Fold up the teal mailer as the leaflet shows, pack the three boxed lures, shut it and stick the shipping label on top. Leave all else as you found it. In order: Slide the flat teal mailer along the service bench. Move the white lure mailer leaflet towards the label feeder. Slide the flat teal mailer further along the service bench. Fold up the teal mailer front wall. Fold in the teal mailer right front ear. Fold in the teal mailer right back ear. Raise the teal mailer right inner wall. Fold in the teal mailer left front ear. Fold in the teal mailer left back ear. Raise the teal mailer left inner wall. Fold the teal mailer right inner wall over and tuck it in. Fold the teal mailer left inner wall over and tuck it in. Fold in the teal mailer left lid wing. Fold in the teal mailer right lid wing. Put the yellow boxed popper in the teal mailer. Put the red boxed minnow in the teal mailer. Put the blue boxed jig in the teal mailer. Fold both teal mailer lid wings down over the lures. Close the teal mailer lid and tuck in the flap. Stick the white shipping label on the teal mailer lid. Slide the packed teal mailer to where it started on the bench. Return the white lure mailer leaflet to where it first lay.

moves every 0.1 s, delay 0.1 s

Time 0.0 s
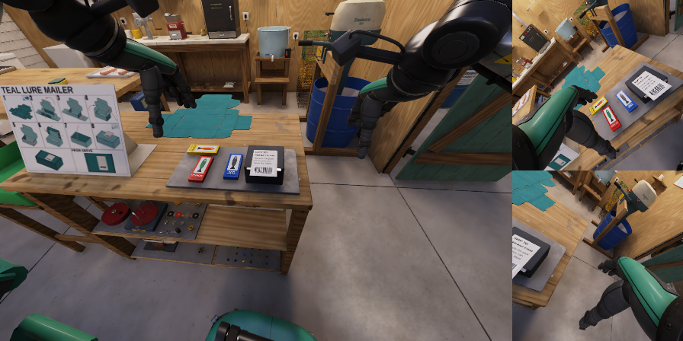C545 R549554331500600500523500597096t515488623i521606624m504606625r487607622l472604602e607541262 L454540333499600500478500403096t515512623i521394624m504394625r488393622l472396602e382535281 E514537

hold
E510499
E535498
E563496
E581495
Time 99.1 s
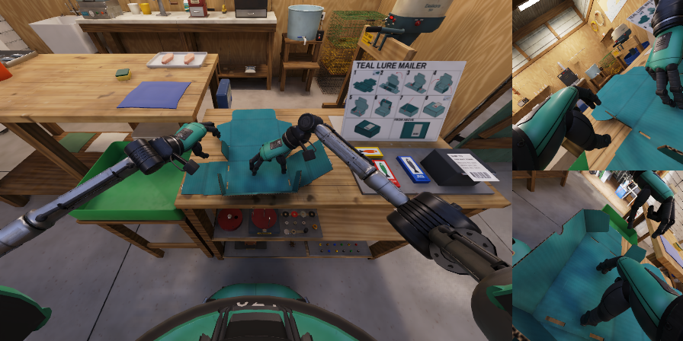C550 R509621351499600499400499499093t515493624i524601625m506602626r490541566l478539560e578578285 L457597358519585550464553423062t515491625i524415626m506414626r490460566l479461560e384571255 E500546

R495478521500503498500t500501500m500497500 L482507449505481499500
R488479533500508499500i500499500m500501499 L480510451506481499500e507514439
R480486540500513499500t500505501i500497501m500499500l501500499 L477515456506481499500
R477495542500515500500t500502500i500498500l501500500 L474522461506481499500
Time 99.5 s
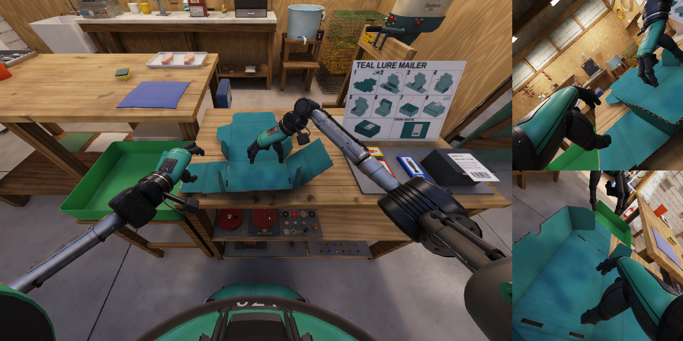C550 R506613360500600498400500506089t515495624i524600625m506599625r490541566l478539560e573573290 L449600337507580560485560422062t515492625i524415626m506414626r490460566l479461560e383577230 E500546

R480504539501514500500t500504501i500498500m500498500 L472529465506481499500
R487511529501510500500t500513501i500494501m500493500r500500498l500500498 L477527472505485499500
R494516516t500499500i500500499m500500499r500499500l500499500 L488516485
R498517507t500504500i500497500m500497500r500500499l500500499
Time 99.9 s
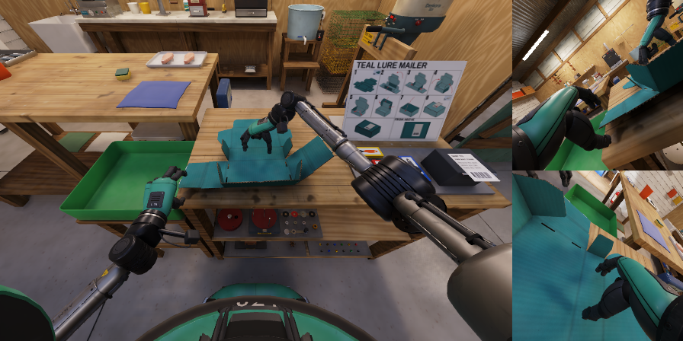C550 R498616374500600497403501523074t515505626i523594626m506594625r490540565l479539559e559567297 L440609325495575566503567425062t515492625i524415626m506414626r490460566l479461560e396582204 E500546

R499518502t500493498i500502499m500502500r500500501l500500501
R499514501i500501500 L499504507
R500511500t500495499 L499507518e499509519
R501510499500501499500m500503501 L498508528
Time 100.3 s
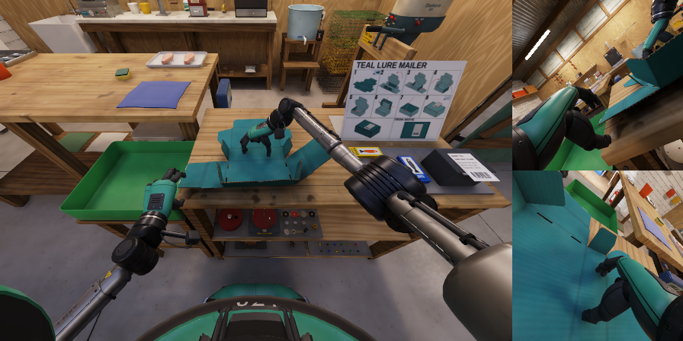C550 R498621375500600499403500523081t515499624i524596625m507593625r490540566l479539560e555567298 L439610326495575566504567426062t515492625i524415626m506414626r490460566l479461560e398583203 E500546

L498506532
Rm500505501 L498495530499500500500
R502509500499500499500 L499477524498500500500
Rt501500500m499506501 L500464521497500500500e481492533
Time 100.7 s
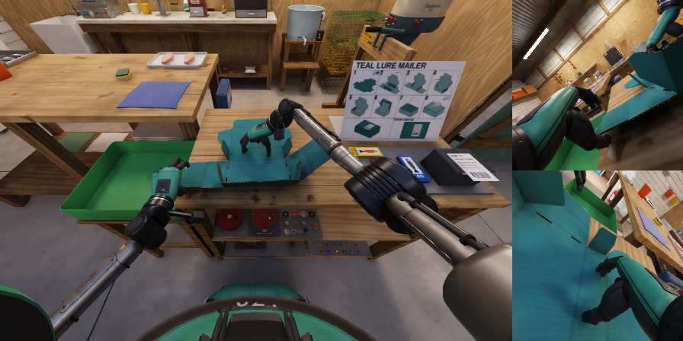C550 R497621375499600500403500524082t514498624i524596626m507593625r490540566l479539560e555567298 L438610339494575566504566425063t515492625i524415626m506414626r490460566l479461560e398588214 E500546

Rt501500500m499507501 L503461523497500499500e483492538
Rm499508501 L508463526496500500500
Rt502500500 L514463526495500500500t501499500
Rm499509502 L523464524494500499500
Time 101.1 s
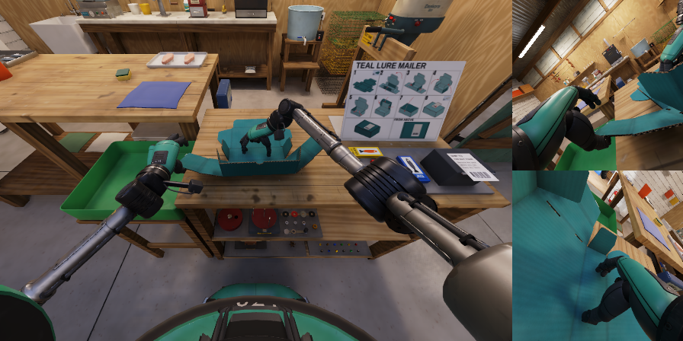C550 R498621376500600500403500523082t514498624i524596626m507593625r490540566l479539560e555567298 L440594348494578562504562422063t514493624i524414626m506414626r490460566l479461560e392586230 E500546

L531467520494500499500t502499500
Rm498510502 L539472516494500499500
Rm498510501 L545478512494500499500t503499500
Rm498511501 L547486508494500499500
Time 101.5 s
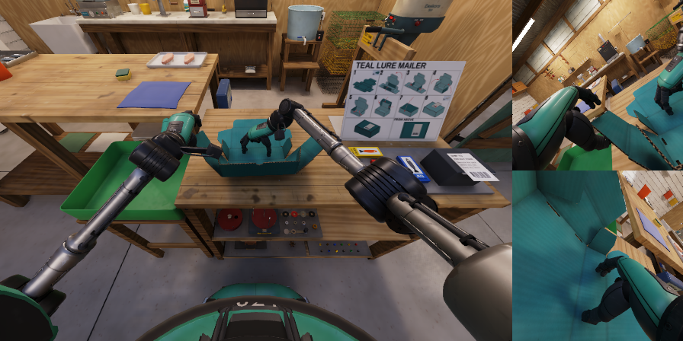C550 R498621376499600500403499523081t515498624i524596626m507594625r490540566l479539560e556568298 L454581355495583555506555417063t514492624i524414626m506414626r490460566l479461560e400590251 E500546

R501510500 L546493504495500500500t502499500e537505533
Rt501499501m499510500 L541499502496500500500e531503525
L532502502497500499500
Rm499509500 L509503502
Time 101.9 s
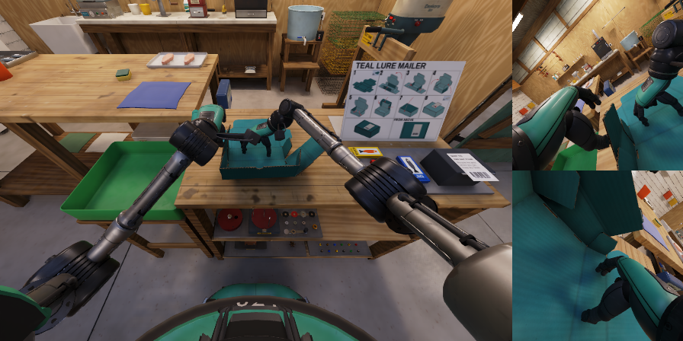C550 R498621376499600500403499523085t515498625i524596626m506599626r490540566l479539560e556568298 L472579356495587549506550413062t515492624i524414626m506414626r490460566l479461560e415592266 E500546

Rt500503500i500499500m500501500 L477500500502500500500
Rt500510500i500495500m500495500r500500498l500500498 L454503496505500500500
Rt500518501i500492501m500490500r500500497l501500497 L447510493506500500500
Rt500521501i500492501m500488501r500500497 L450518491506500500500
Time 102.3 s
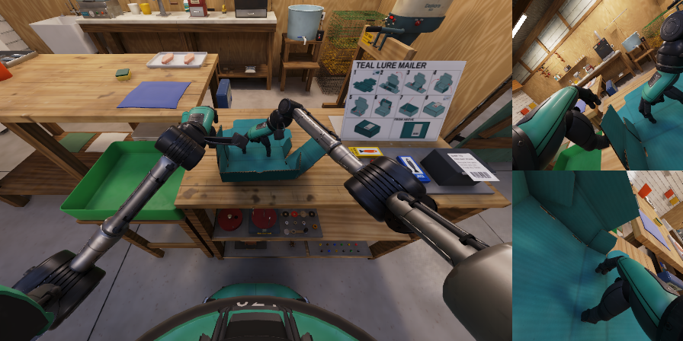C550 R498621376500600500403500524082t515499625i524592626m506599625r490540564l479539558e555567298 L459581354495584554506554416062t516492624i524414626m506414626r490460566l479461560e405591256 E500546

Rt500515501i500496501m500491501r500500497l501501497 L455525489505500501500e459485451
Rt500508500i500499500m500496500r500500497 L464526485504500501500t499500500e466483454
Rt500503500i500502500m501498500r500500497l500500498 L475521482503500501500
Rt500501500m501499500r500500497l500500498 L486513484502500500500
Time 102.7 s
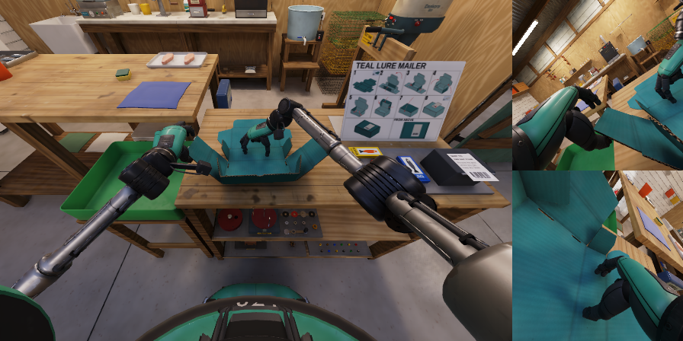C550 R498621376500600499403500524073t515504625i524590626m506594625r490540561l479540555e555567298 L444589348495581559505559419062t516492624i524414626m506414626r490460566l479461560e393587241 E500546

Rt500499500i500503499r500501498l500501498 L495506493
Rt500498500i500504499m500501500r500502500l500501500 L499502500
Rt500497500r500501502l500500502 L500502502
Ri500502500r500500503
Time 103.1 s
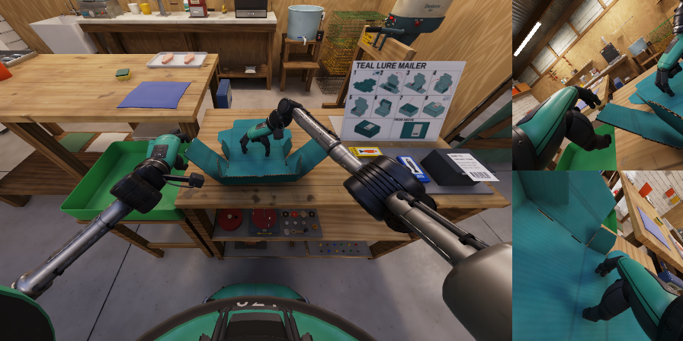C550 R497621376500600499403501524075t515503625i524593625m506592625r490541559l479541554e555567298 L442591345495580560505560420062t515492624i524414626m506414626r490460566l479461560e390584234 E500546

R503506499t500497500m500503501l500499502 L499499501498503502500t500494500i500504499m500506499
R503498499i500501500r500499502l501499502 L498496503495510505500t500488500i500509499m500511499
R504488494499504499500t501496499i500501500m500504501r500500502 L497494504493515507500t500488500i500511500m500512500
R505477485497511498500t500493499i500505500m500506500r500500502l500500502 L497492504493516507500t500499500i500501500m500500501
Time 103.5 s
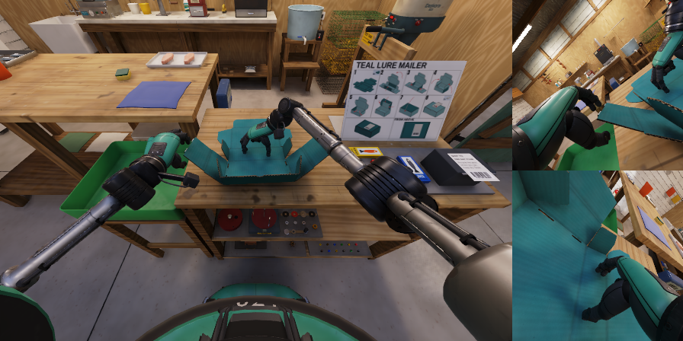C550 R498620375501600499403501524080t515500625i524595625m506595625r490540562l479539557e556567297 L442590345496582556495556417047t515483624i524421625m506423625r490460566l479461560e387580234 E500546

R506471476496516497500t500490499i500509500m500509500r500500502l500500502e535509488 L498492503492516507500t500495499i500503500m500502500r500500498l500500499
R508470472496518497500t500490499i500506500m500509500r500500502e534506489 L499491503492517507500t500498500i500505500m500504500r500500499l500500499
R508471472497518497500i500505499r500500502l500500502e529503490 L500492505493517507500t500497500i500505500l501500500
R508473473497518496500 L500493507493516507500t500501500i500501500m500501500r500500501l500500501
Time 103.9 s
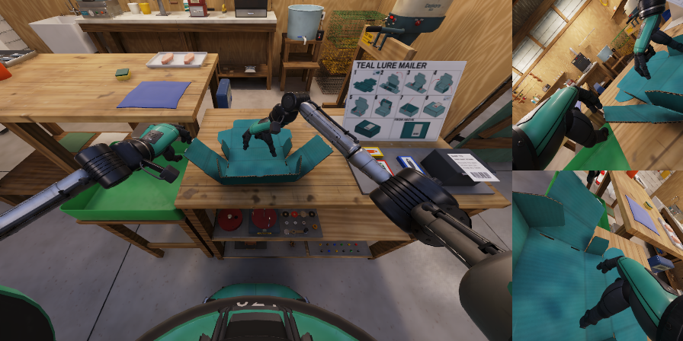C550 R501607364505600494413507549096t515489623i524604625m506606626r490541565l479539559e571571292 L441587347500589546466543416036t515479624i524428625m506428625r490460565l479461559e375561242 E500546

R508475474496519496500 L501493508493516507500t500494499i500502499m500503499r500500499l500500499
R508477474496519497500 L502493509492516507500t500499500i500501500m500501500r500500501l500499500
R509478473497518497500 L504494509493517507500t500498500i500502500m500502500r499500500
R509480472498518496500 L506495510493517507500t500494499i499504500m500504499r500500498l500500499
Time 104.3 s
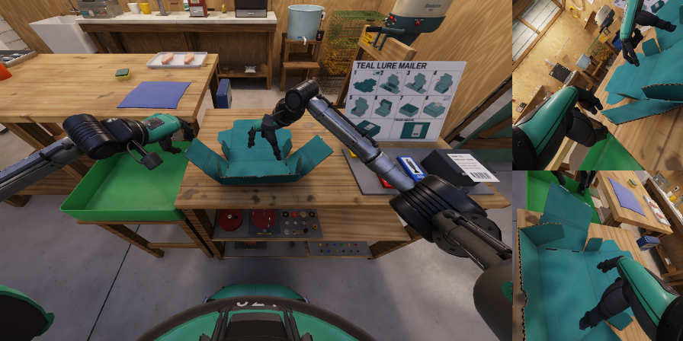C550 R505597353507599489430513570096t515488623i524606624m506606626r490541566l478539560e579572289 L442585350499593536443529423032t515476624i524429625m506430625r490460566l479460559e375556249 E500546

R509484472497519496500 L507496510493517507500t500501500i500500501m500499500r500500501l500501500
R509489472497519497500 L509497511493517507500r500500501
R510497472497519497500 L511499512494516507500t500504501i500498500
R510507473497518497500 L513501513494516507500
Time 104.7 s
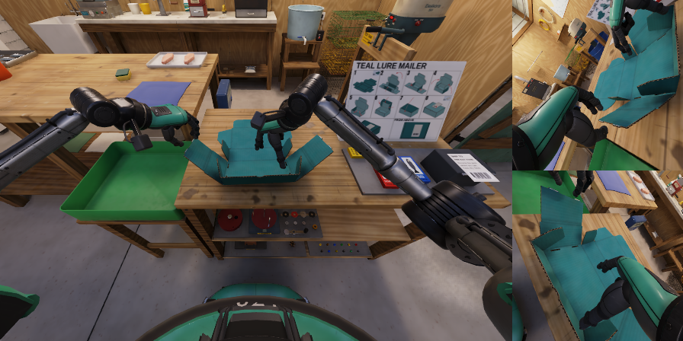C550 R508592342508599485449517584096t515488623i524606624m506606626r490541566l478539560e583572287 L444584354497596528426517435032t515476624i524429626m506429625r490460566l478461559e379559258 E500546

R509519475497518498500 L514503513493517507500
R509532477498519498500 L516505514493517508500
R507537483499515498500 L518508514494517508500
R503535492 L520510514494517508500
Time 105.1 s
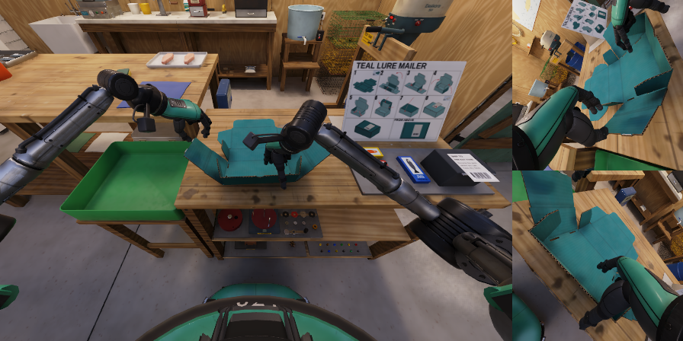C550 R512604331506598480476521595096t515488623i524606624m506606626r490541566l478539560e587578279 L451587360492598518410501456034t515477624i523429625m506429625r490460566l478461559e391562275 E500546

R500530499 L521513515494516507500
R500525502500500500500 L523515516494516507500
R500521502 L525518517494516507500
R500517502 L528520517494517507500
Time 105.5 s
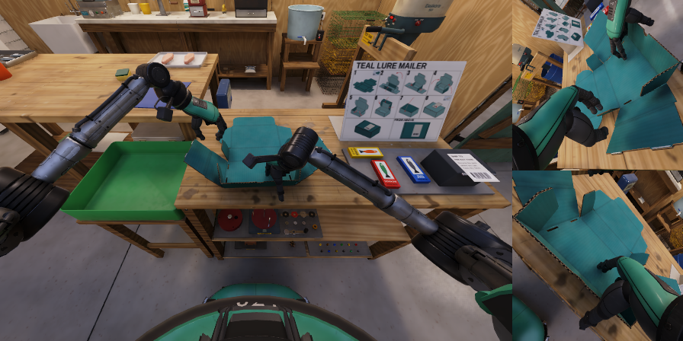C550 R512614331506598480477521595096t515488623i524606624m506606626r490541566l478539560e587581276 L459592366487598512403490477034t515477624i523429625m506429625r490460566l478461559e401562285 E500546

R501515501 L523517513495513506500
R501513500 L512509507
R500510501499500500500t500506502i500499500 L502502502500501501500
R499509501497500499500t500503501m500499500
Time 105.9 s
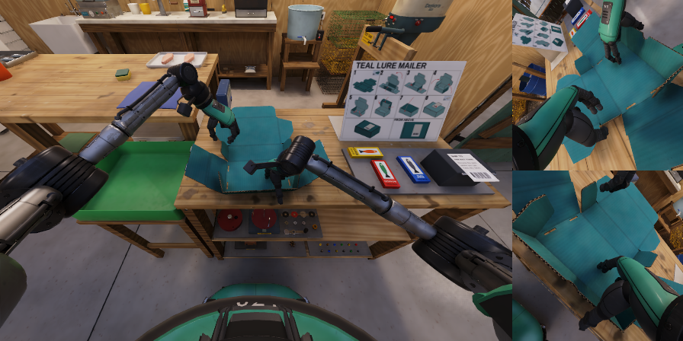C550 R512618332505598481477519595096t515487623i524606624m506605625r490541566l478539560e587582274 L466598370482598508402482492034t515477624i523429625m506429625r490460566l478461559e415559295 E500546

R499508503495500499500t500508502i500497501m500496501r500500499l501500499
R500508504494500499500t500513503i500495502m501494501r500500497l501500497
R500507504493500499500t501515504i500494502m501494502e494497509
R500507504492500498500r500500497l501500497
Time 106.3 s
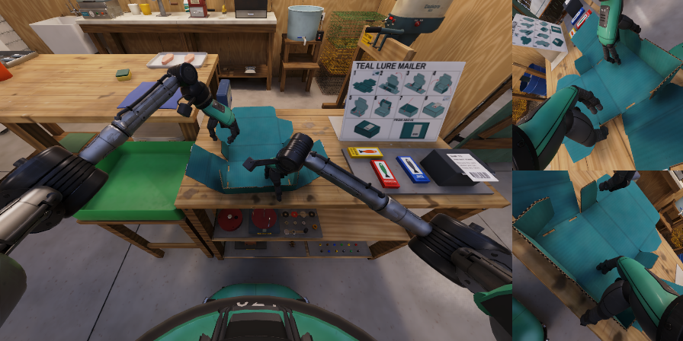C550 R512618334506598479477522595090t515495625i524601626m506600624r490541564l479539558e586582276 L466598370482598509402482492034t515477624i523429625m506429625r490460566l478461559e415559295 E500546

R499507503491500498500t500511502i499493501m500493501r500500497
R500508503491500498500l500500498
R500508503491500498500r499500497l500500498
R500509503491500497500t501505500i500495500m500498500l500500498
